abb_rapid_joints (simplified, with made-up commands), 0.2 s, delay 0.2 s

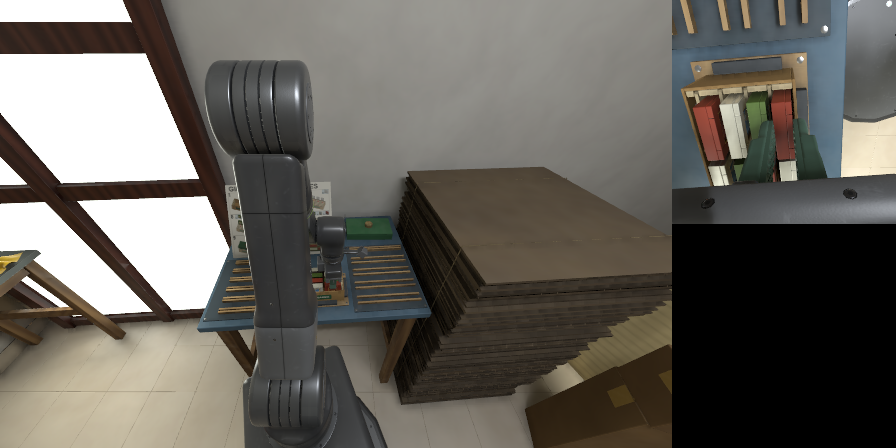R joints 21 27 118 0 35 85, 334 -173 919, 1 0 -100, -96 27 -1, 15. Torso joints 478. Base. Camera -89 -30 1530, 73 -26 -63, -34 -94 0
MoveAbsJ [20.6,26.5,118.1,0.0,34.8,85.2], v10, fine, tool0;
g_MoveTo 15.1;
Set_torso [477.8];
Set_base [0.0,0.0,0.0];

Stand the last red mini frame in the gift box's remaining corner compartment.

MoveAbsJ [20.7,26.5,118.1,0.0,34.8,85.0], v10, fine, tool0;
g_MoveTo 53.6;
